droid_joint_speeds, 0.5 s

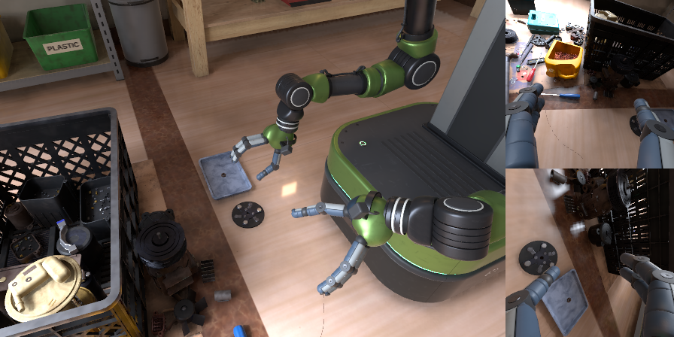R joints 5 -22 116 8 -84 3, 448 -227 205, 77 0 -63, 62 -20 76, 88, tips 0 -53 146, 12 52 147, -12 52 147. L joints 3 -25 124 63 -66 51, 465 118 312, 79 -21 -58, -14 -98 15, 126, tips 0 75 145, 12 -74 147, -12 -74 147. Torso joints 32. Camera 690 374 831, -28 -66 -70, -92 39 -1

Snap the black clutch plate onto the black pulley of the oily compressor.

[-0.06, 0.35, -0.42, -0.20, -0.50, -0.25, 0.30, 0.000, 0.000, 0.000, 0.000, 0.000, 0.000, 0.000, 0.000, 0.000, 0.00, 0.00, 0.00, 0.00, 0.00, 0.00, 0.00, 0.000, 0.000, 0.000, 0.000, 0.000, 0.000, 0.000, 0.000, 0.000, 0.000]
